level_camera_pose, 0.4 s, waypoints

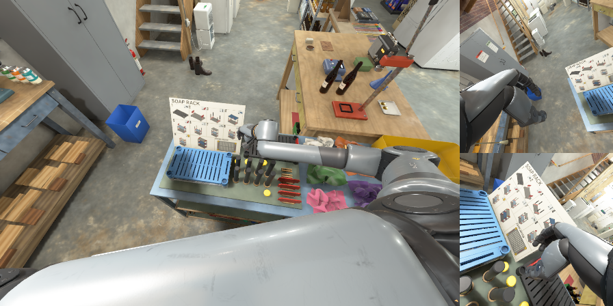R 71 627 442, -2 100 1, -44 -1 90, 48, tips 17 15 124, 26 79 125, 6 79 125, -13 40 67. L -452 156 277, 0 100 0, 17 0 -99, 20, tips 17 -21 123, 26 -71 125, 6 -44 75, -13 -40 67. Base. Head -10 59. Camera 856, 0 86 52, 100 0 0
R518657360498600501456499590048t500500500i500500500m500500500r500500500 L387539319500600500517500401020t500500500i500500500m500500500r500500500 B500500500 E500500

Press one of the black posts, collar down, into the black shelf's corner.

R511662347500600501498499600048 Lr500500499 E501500
